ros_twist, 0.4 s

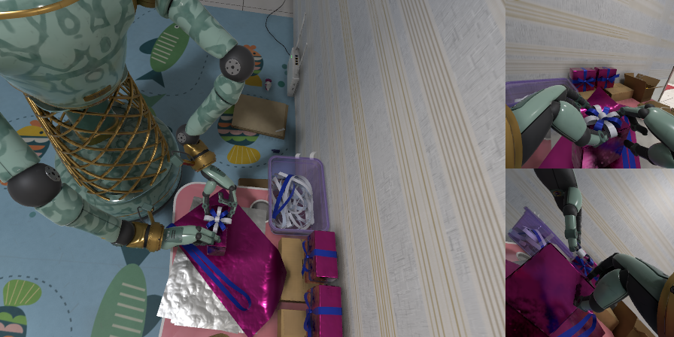R 468 20 355, 47 48 -74, 51 54 67, 22, tips 12 16 104, 12 64 105, 5 37 63. L 436 77 391, 56 -56 -60, -76 -64 -11, 28, tips 13 -10 104, 13 -64 105, 5 -37 56. Camera 630 -101 1113, -28 39 -88, 66 74 12

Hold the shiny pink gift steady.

right_twist: {linear: {x: 0.000, y: 0.000, z: -0.001}, angular: {x: 0.01, y: 0.00, z: 0.00}}
right_gripper: {position: 0.019}
right_thumb: {thumb_x: 0.003, thumb_y: 0.007, thumb_z: 0.000}
right_index: {index_x: 0.003, index_y: -0.002, index_z: 0.000}
right_middle: {middle_x: 0.000, middle_y: 0.000, middle_z: 0.000}
left_twist: {linear: {x: 0.000, y: 0.001, z: -0.004}, angular: {x: 0.00, y: 0.00, z: 0.00}}
left_gripper: {position: 0.013}
left_thumb: {thumb_x: 0.000, thumb_y: 0.000, thumb_z: 0.000}
left_index: {index_x: 0.000, index_y: 0.000, index_z: 0.000}
left_middle: {middle_x: 0.000, middle_y: 0.000, middle_z: 0.000}
